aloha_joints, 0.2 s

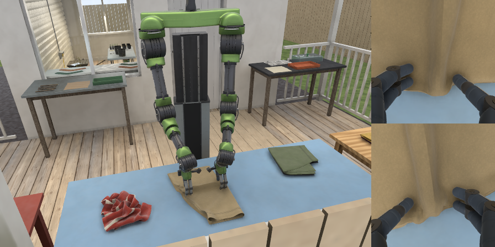R joints -20 15 56 7 -108 10, 435 -82 833, 3 0 -100, 99 17 3, 61, tips 0 -40 145, 12 38 147, -12 38 146. L joints -14 7 65 15 -109 24, 401 117 830, 0 1 -100, -99 -17 0, 61, tips 0 40 146, 12 -38 146, -12 -38 146. Torso joints 820. Base. Camera 1624 -131 1857, -89 4 -45, 7 100 -4
[-0.236, 0.125, 1.136, 0.266, -1.903, 0.412, 0.48, 0.000, 0.040, 0.146, 0.012, -0.038, 0.146, -0.012, -0.038, 0.146, -0.346, 0.255, 0.976, 0.114, -1.884, 0.177, 0.48, 0.000, -0.040, 0.145, 0.012, 0.038, 0.147, -0.012, 0.038, 0.146, 0.820, 0.000, 0.000, 0.000]

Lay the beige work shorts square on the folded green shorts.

[-0.235, 0.140, 1.093, 0.265, -1.881, 0.403, 0.49, 0.000, 0.040, 0.146, 0.012, -0.039, 0.146, -0.012, -0.038, 0.146, -0.340, 0.301, 0.871, 0.118, -1.855, 0.163, 0.49, 0.000, -0.040, 0.145, 0.012, 0.038, 0.147, -0.012, 0.038, 0.146, 0.820, 0.000, 0.000, -0.001]
